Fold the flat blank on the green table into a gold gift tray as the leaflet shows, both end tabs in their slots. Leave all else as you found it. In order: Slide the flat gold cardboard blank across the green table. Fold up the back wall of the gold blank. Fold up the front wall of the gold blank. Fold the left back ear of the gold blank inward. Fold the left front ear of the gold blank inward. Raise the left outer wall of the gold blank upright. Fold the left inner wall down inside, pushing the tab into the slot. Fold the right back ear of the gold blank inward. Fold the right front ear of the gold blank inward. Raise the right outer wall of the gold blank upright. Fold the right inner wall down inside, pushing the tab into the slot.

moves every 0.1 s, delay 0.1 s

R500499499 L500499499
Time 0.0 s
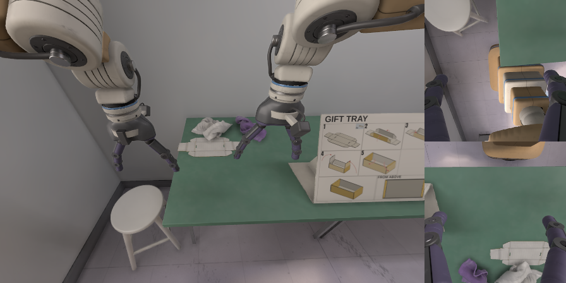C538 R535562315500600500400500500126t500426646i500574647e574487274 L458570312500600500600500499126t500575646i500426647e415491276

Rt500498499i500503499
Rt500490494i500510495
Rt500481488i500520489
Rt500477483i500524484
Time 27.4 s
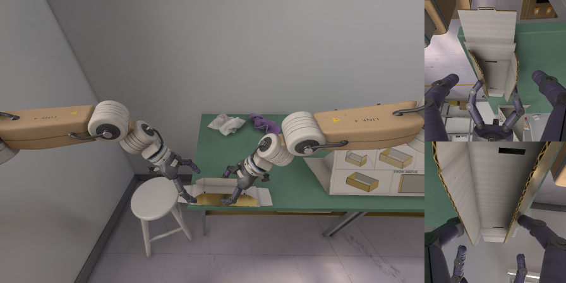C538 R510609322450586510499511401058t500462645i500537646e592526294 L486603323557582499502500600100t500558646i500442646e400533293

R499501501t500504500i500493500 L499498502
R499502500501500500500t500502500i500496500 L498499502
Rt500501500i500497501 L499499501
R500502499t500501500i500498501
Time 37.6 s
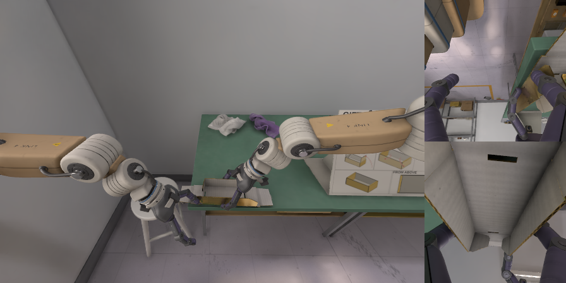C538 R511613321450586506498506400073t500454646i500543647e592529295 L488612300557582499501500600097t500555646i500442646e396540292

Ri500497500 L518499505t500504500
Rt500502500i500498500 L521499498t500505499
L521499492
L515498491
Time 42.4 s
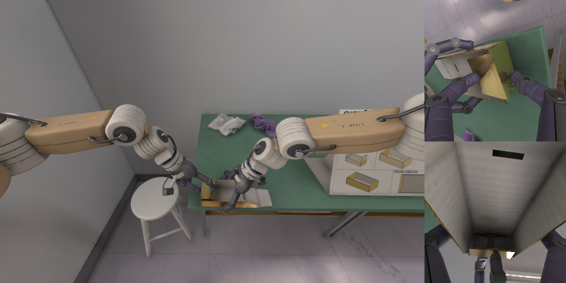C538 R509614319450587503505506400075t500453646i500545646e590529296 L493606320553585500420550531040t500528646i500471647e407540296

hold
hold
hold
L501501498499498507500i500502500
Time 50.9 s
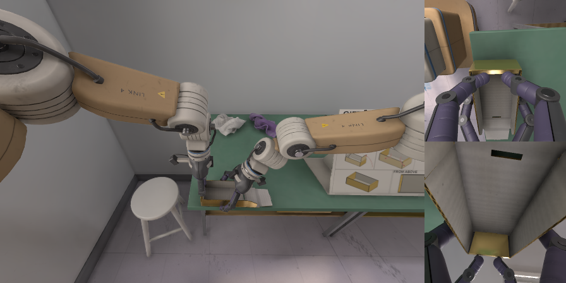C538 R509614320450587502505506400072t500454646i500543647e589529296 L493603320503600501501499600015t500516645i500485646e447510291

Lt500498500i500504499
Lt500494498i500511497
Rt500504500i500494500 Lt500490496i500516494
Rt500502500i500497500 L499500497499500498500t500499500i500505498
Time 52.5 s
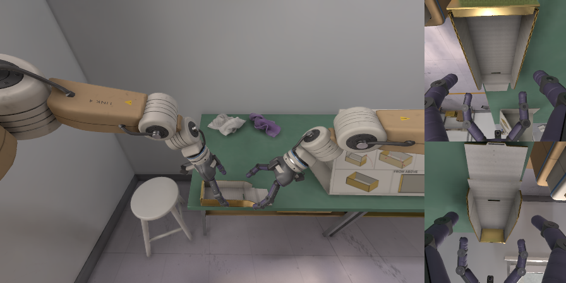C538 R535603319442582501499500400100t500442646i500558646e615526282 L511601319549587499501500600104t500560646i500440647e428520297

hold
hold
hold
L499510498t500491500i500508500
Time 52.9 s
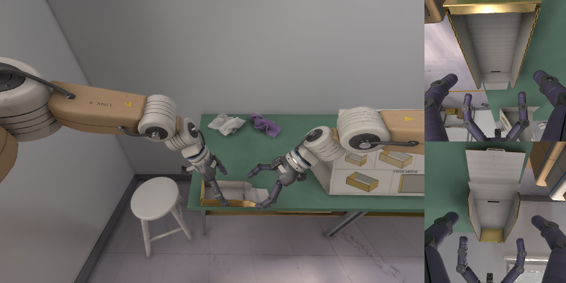C538 R535603319443582501499500400100t500442646i500558646e615526282 L511601319550587499501500600104t500560646i500440647e428520297

L498520498t500487500i500512500
L498522498i500512500
L498517498t500494500i500512500
L498512498t500497500i500505500
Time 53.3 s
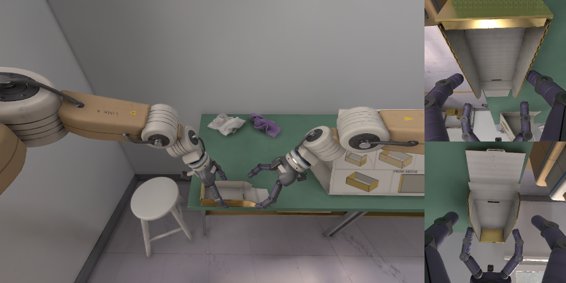C538 R535603319443582501499500400100t500442646i500558646e615525282 L511608319550587499501500600080t500548646i500452647e428525298

L499508498t500497500i500505500
L499503498t500494500i500504500
L499501498t500501500i500507500
L499500498t500497500i500513499
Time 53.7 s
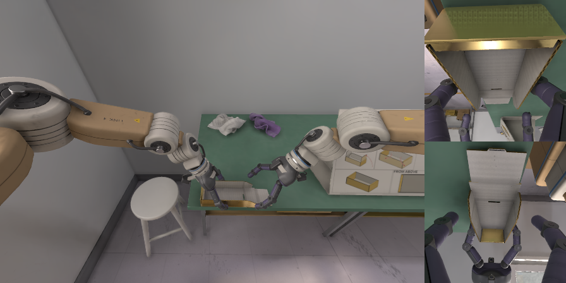C538 R535603319443582501499500400100t500442646i500558646e615526282 L511612319550587499501500600073t500546646i500456646e428527299

Lt500492500i500519498
Li500516498
Lt500486499i500519497
hold
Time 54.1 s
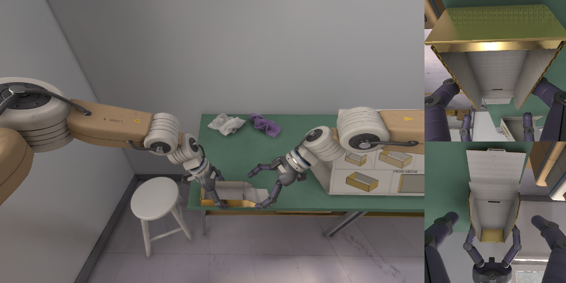C538 R535603319443582501499500400100t500442646i500558646e615526282 L511612319550587499501500600070t500546646i500460646e428527299

hold
R499505499
R499513498
R499517496
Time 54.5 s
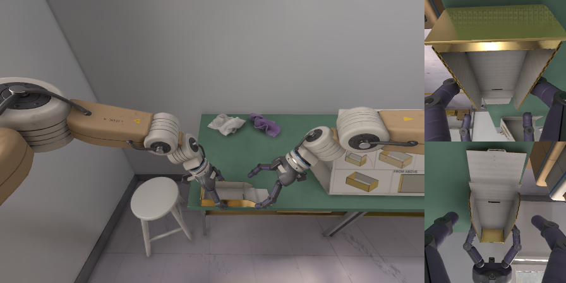C538 R535605319443582501499500400100t500442646i500558646e615527283 L511612319550587499501500600069t500545646i500460646e429527299

R499516495
R498511490
R498504485
R496500480
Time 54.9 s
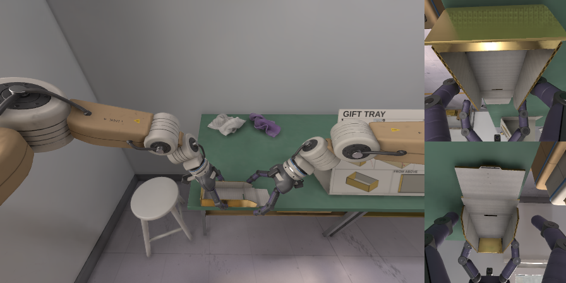C538 R535611316443582501499500400100t500442646i500558646e616530282 L511612319550587499501500600069t500545646i500460646e428527299

R494499478
R488499481
R483498487t500503500
R478498497e485496512
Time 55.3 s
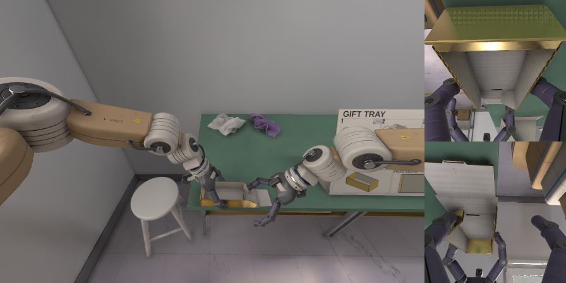C538 R533611309443582501499500400102t500439646i500558646e617531282 L511612319550587499501500600069t500545646i500460646e428527299

R476498505t500503500
R482499508
R491499504
R505498496
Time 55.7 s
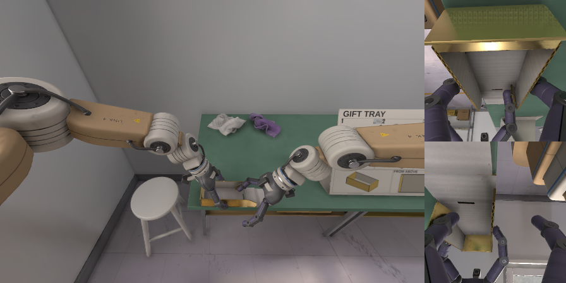C538 R524611310443582500499500400098t500443646i500558646e610530287 L511612319550587499501500600069t500545646i500460646e429527299

R518498487
R528499481t500499500
R532499477t500498500
R529499474
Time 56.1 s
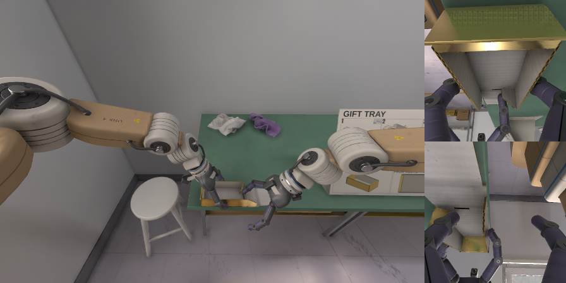C538 R531611306443582501499500400098t500443646i500558646e616530282 L511612319550587499501500600069t500545646i500460646e428527299

R523499472
R510499472
R497499474
R487499484e495496507
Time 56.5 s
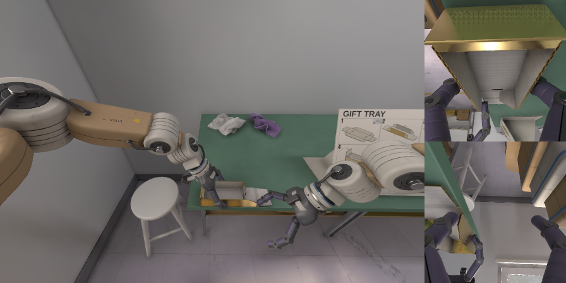C538 R540611294442582501499501400100t500441646i500558646e627532272 L510612319550587499501500600069t500545646i500460646e428527299

R483499497
R487498510
R492498517
R494499518
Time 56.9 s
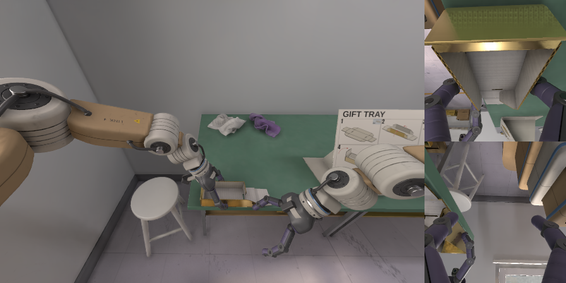C538 R535611295443582500499500400099t500442646i500558646e622530277 L511612319550587499501500600069t500545646i500460646e429527299

R491499517
R486498512
R482498505
R480499497t500498499
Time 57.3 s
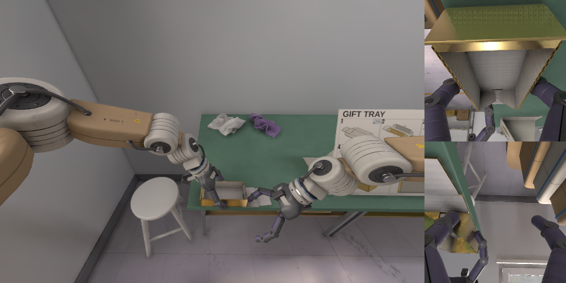C538 R532611301443582500499500400099t500442646i500558646e618530280 L511612319550587499501500600069t500545646i500460646e428527299

R480499492
R484498492t500499500
R492498495
hold
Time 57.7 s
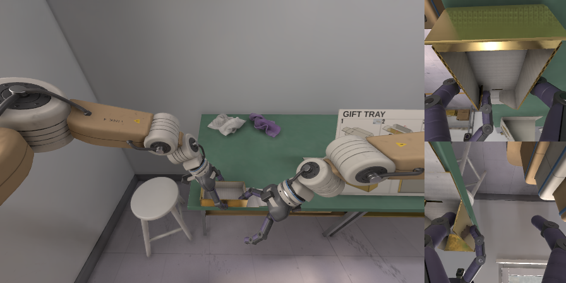C538 R524611299443582501499500400102t500440645i500558646e613530285 L511612319550587499501500600069t500545646i500460646e429527299

Rt500502500
Ri500497500 Lt500489499i500517498
R507498505500499502500i500488500 Lt500495500i500508500
R518498514500498503500i500488500 Lt500501500i500499500
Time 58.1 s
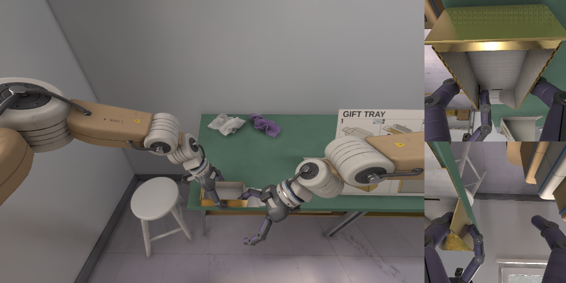C538 R524611299443582500499500400099t500440646i500556646e614531284 L511612319550587499501500600069t500545646i500460646e429527299

R531497521500499505500i500488500e524504481
R540497523500500506500i500488500e526505477 Li500501500e502499500
R547498527500500507500i500488500e524507477 Lt500497500i500503500
R549500531500500507500i500488500e517508483 Lt500493500i500509499
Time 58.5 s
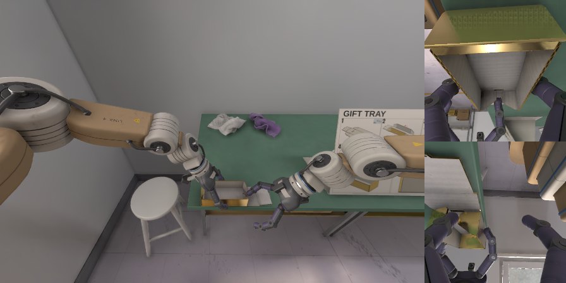C538 R538610308436577500501500400082t500442646i500541646e624533275 L511612319550587499501500600073t500547646i500458646e429526299

R545504533500500507500i500488500e508507493 L499495502t500489499i500515498
R536504533500500505500t500509501i500496500e499508503 L498486505t500489499i500516498
R522504526501501503500t500507500i500499500e496506507 L498479507t500491500i500513499
R506502515t500517500i500497500 L498476507t500494500i500510499
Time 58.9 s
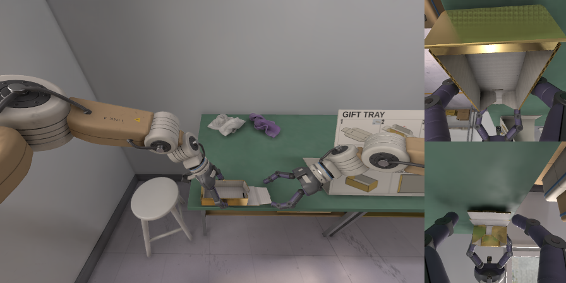C538 R553612320430571499501500400070t500443646i500530647e626535273 L511610320550587499501500600070t500545646i500459646e428525298

R489499506t500515500i500499500 L500478505t500496500i500507500
R476499501t500513500i500501500 L500485501t500497500i500505500
R468499499t500512500i500501500 L499495499
R464498499t500505500i500498500 L499502499t500496500i500506500
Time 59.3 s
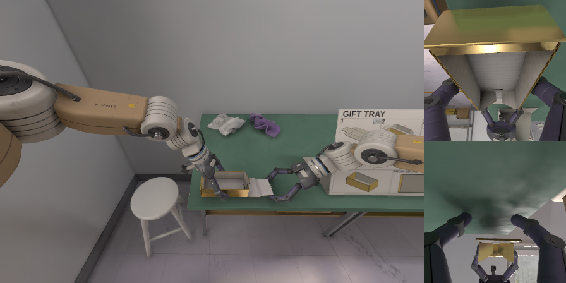C538 R551612324429571500500500400051t500462646i500529647e624536276 L511602322550587499501500600071t500546646i500459646e428521297

R470498499498502500500t500503499i500490498 L499510499t500494500i500509499
R482497499496504500500t500505500i500497500 L499517499i500510499
R492495499491510501500t500505499i500495499 L499519499t500493500
R496493499484516502500t500509499i500492498 L499517499t500494500i500509500
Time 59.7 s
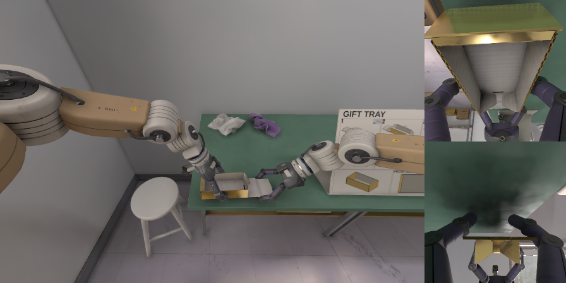C538 R540612324429571500497497400040t500468646i500525646e620537280 L511606322549587499501500600071t500546646i500459646e429523298

R496491499479520502500t500501500i500502500 L499513499i500508500
R494488500477522503500t500500501i500504501 L498510498t500494500
R492487500476523503500t500498501i500507502 L499506498t500492500i500510499
R493487498475523503500 Lt500491500i500511499
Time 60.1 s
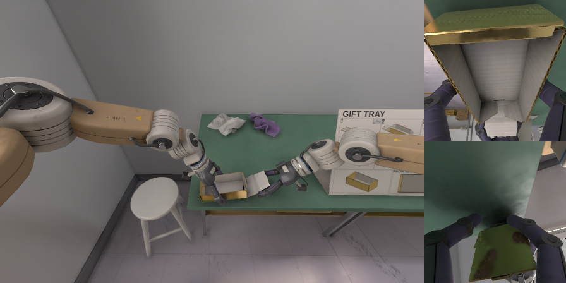C538 R538609324427569500473471408035t500473646i500525646e620539280 L510611322550587499501500600071t500547646i500459647e429527299

R492488498475522502500i500504501 Lt500492500
R490490498476522502500e498502503 Li500510499
R487492498477521501500e495499504 Lt500493500i500509499
R485494498480518500500e493501507
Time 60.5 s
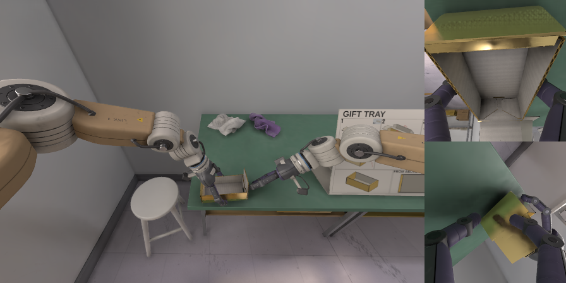C538 R535605324425566500448442437038t500473646i500527647e621540279 L510612322549587499501500600071t500546646i500459646e429527299

R482497499484514494500 Lt500494500i500508500
R481500499489511488500i500509503 L502499498500501499500i500507500
R483502499493507483500i500512504 L502499498
R486504498497504479500i500513504 Lt500493500i500509500
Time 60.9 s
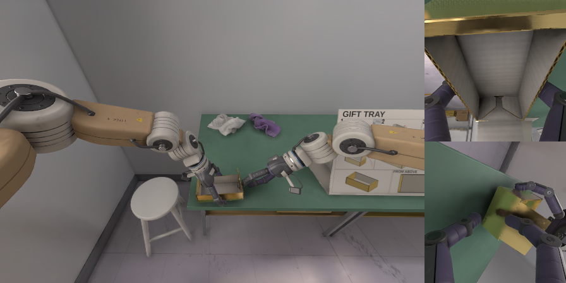C538 R530605324433574500431437466032t500473646i500521645e614536285 L510613322549587499501500600071t500546646i500459646e429528299

R491504499499502483500i500513503 Lt500492500i500510500
Ri500512502 Li500510499
R497501499i500512502
Ri500513502
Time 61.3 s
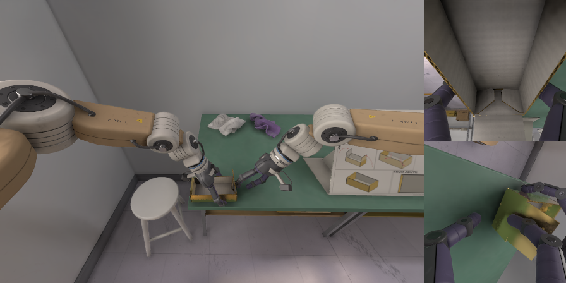C538 R528606324446584500420449470035t500473646i500524646e607532289 L510613322549587499501500600071t500546646i500459647e429528299

hold
Ri500513502
Ri500514502
Lt500493500i500508500
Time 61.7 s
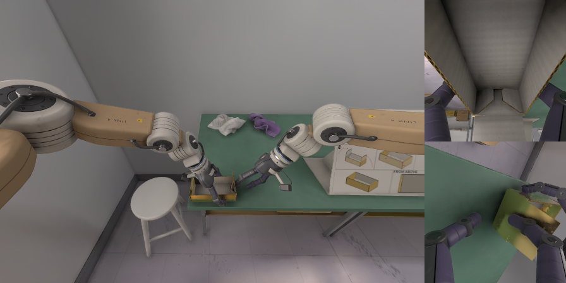C538 R528606324446584500419449470036t500473646i500525646e607532289 L510613322549587499501500600071t500546646i500459646e429528299

R502500499501498500500
R510498500502496500500i500514502 L505498498
R515495501503494503500i500513502 L507499499i500510499
R514490501505493508500 L508500500t500493500i500512499
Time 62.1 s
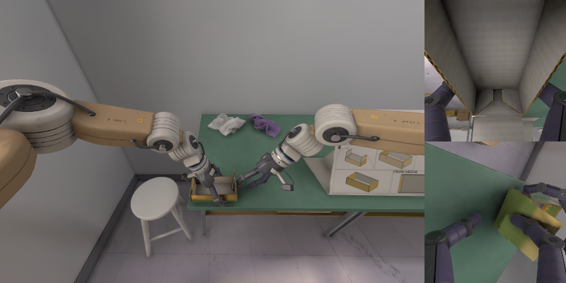C538 R530606324446584500420449467041t500473646i500530647e609532288 L511613322550587499502500600071t500546646i500459647e430528299

R510487500506493512500i500505501 L509499500
R504488500507493513500i500499500 L510498500501501500500
R498491500505495510500i500497500 L509498500
R492495500501499506500i500495499 L506499500
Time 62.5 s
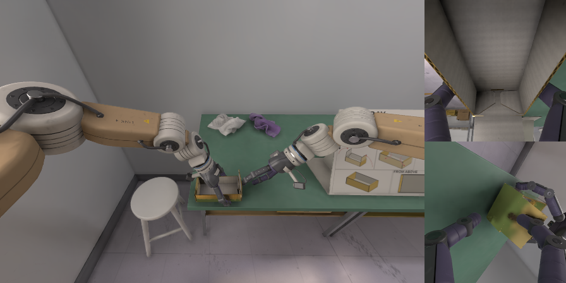C538 R534602325434575500432441456048t500473646i500537648e617535283 L514613323550587499502500600071t500546646i500459647e433528299

R488498499497503503500i500496499 L503499500
R485501498495505500500i500496499 L502499499
R485502499495506495500i500497500e486495512
R485503499495507490500i500498500e477488514
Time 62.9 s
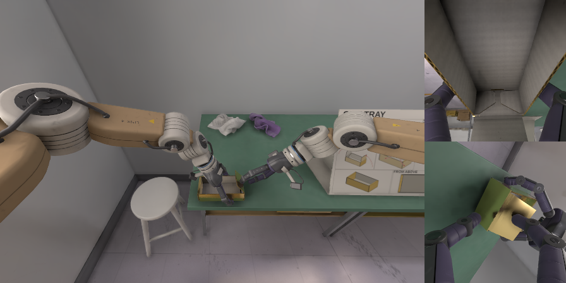C538 R530601325430572500435437459040t500473646i500530647e616537283 L516613323549587499503500600071t500546646i500459647e435529299

R486504499495506485500
R488505498497505481500i500499500
R492504499499503483500
R496501499500501491500
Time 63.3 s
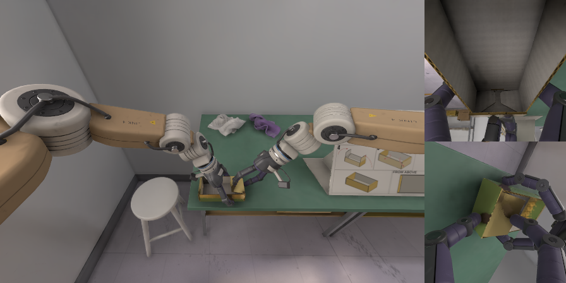C538 R525604325448585500419451469038t500473646i500528647e603530291 L517614323550587499503500600071t500546646i500459647e436529299

R499500499i500499500
hold
hold
hold
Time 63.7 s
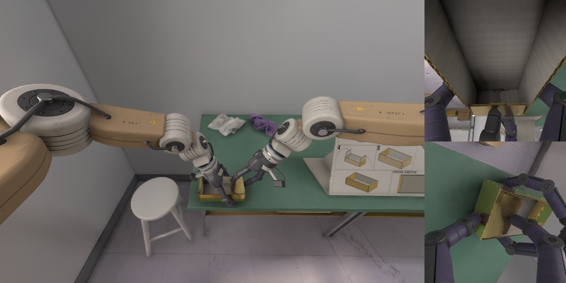C538 R525605325452588500416455469038t500473646i500527647e601529291 L517614323550587499503500600071t500546646i500459647e436529299

hold
L499498499
Ri500498500
hold
L499498499
hold
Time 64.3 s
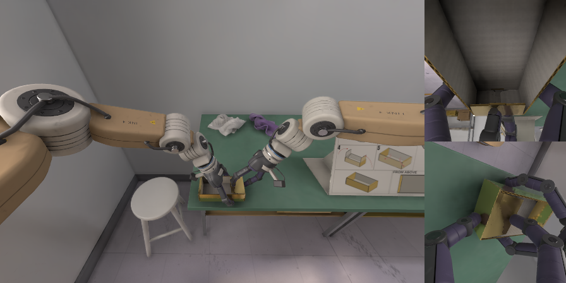C538 R525605325452588500417454469038t500473646i500527647e601529291 L516614323550587499503500600071t500546646i500459647e435529299

R499500498500500499500t500504499i500493498
R500502497498501493500t500506498i500490497
R500504495497503487500i500491498
R499504496497506484500t500505499
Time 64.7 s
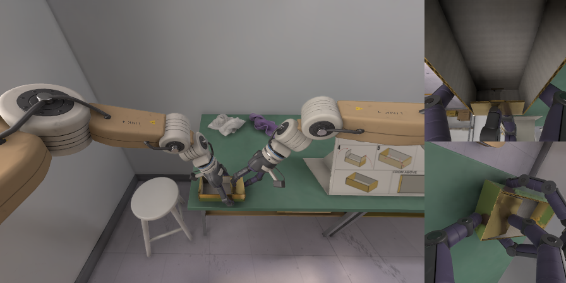C538 R525605325455589500415457470032t500475645i500523646e599528292 L516614323550587499503500600071t500546646i500459647e435529299

R499505497498508483500i500496499
R500505498498509482500
R500506498498509482500
R500505499499509481500
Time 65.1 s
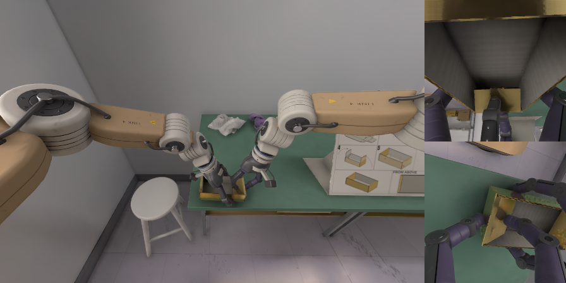C538 R526608324477597500405477480023t500479644i500518644e586524295 L517614323550587499503500600071t500546646i500459647e436529299

R499504499500508482500
R499503499500507484500
R500501499501505489500e467495497 Lt500492499
R501499499501503495500
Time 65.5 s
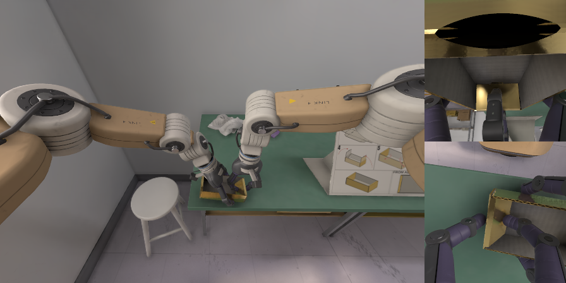C538 R527610324503600500400503493021t500480644i500518644e566521296 L517614323550587499503500600071t500546646i500459647e436529299

Rt500502500i500497500
Li500511499
Rt500502500i500496500 Lt500493500i500510499
Rt500502500i500496500 Lt500494500i500509499
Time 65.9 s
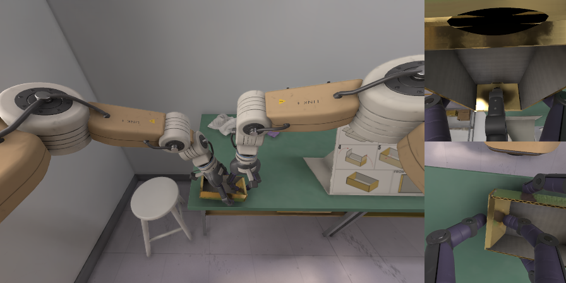C538 R527609324505600500400505495019t500481644i500517645e565519295 L517613323550587499503500600071t500546646i500459647e436529299

R501498498500501502500t500502500 Li500508499
R501497498500502505500t500502500i500495499
R502496499500502508500t500502500i500495499 Lt500493500i500509499
R502495499500502509500t500502500 Li500510499
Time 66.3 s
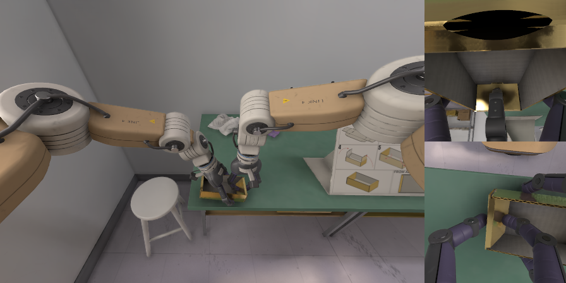C538 R527609324501600500400501497016t500483644i500516645e571520296 L517613323550587499503500600071t500546646i500459647e436529299

Rt500502500i500494499
Rt500502500i500493498
Rt500503499i500492497
Rt500505499i500491497
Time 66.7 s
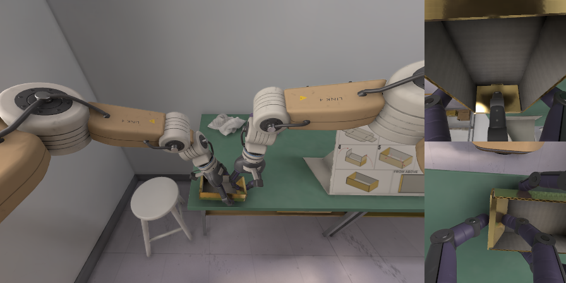C538 R527608324494600500400494498014t500485645i500515646e574520296 L517613323550587499503500600071t500546646i500459647e435529299

Rt500505498i500490496
R500499499500500501500t500506498i500489496
R500498499t500506498i500487496
Rt500507498i500486495
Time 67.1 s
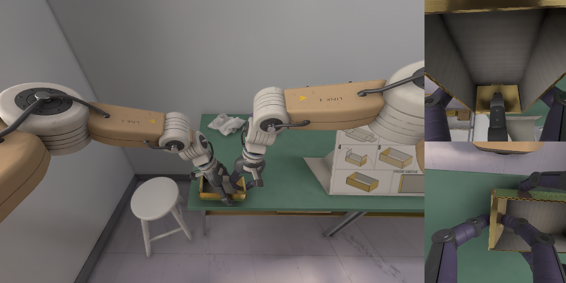C538 R527608324494600500400494498011t500487644i500514645e575520296 L517613323550587499503500600071t500546646i500459647e436529299

Rt500508497i500485494
Rt500509497i500484494
hold
hold
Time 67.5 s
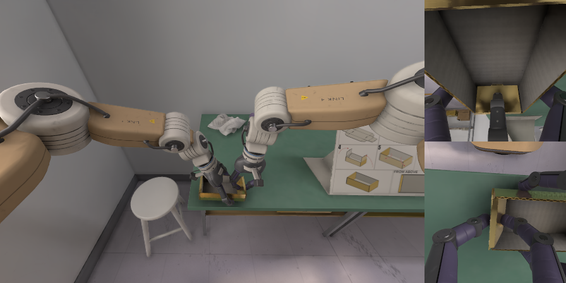C538 R527608324493600500400493498010t500487645i500514646e575520296 L517613323550587499503500600071t500546646i500459647e436529299

Rt500510496i500483492
Ri500482492
Rt500511496i500481492
hold
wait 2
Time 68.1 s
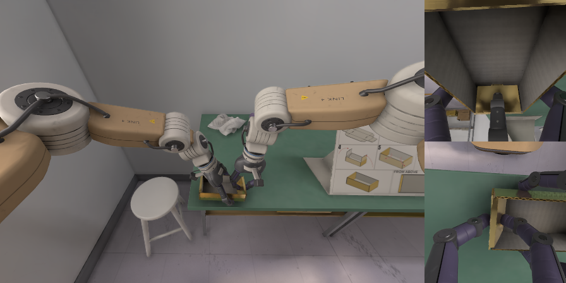C538 R527608324493600500400493498010t500487645i500513646e575520296 L517613323550587499503500600071t500546646i500459647e436529299

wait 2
R501498499500500504500
R501498499500500508500
R502498499500500510500t500512494i500479490
R502497498500500510500t500513494i500477489
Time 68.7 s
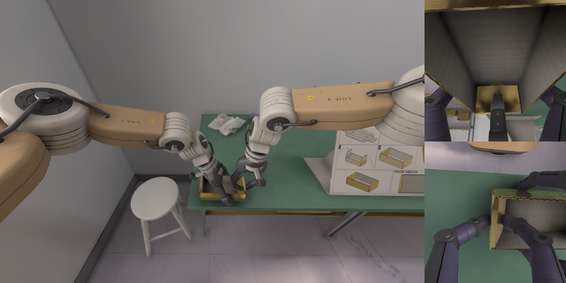C538 R527608324486599500401486498009t500488645i500513646e582521295 L517613323550587499502500600071t500546646i500459647e435529299

R501497499500500508500t500514494i500476488
R500497499500500506500t500513495
Rt500514494i500473486
Rt500513494
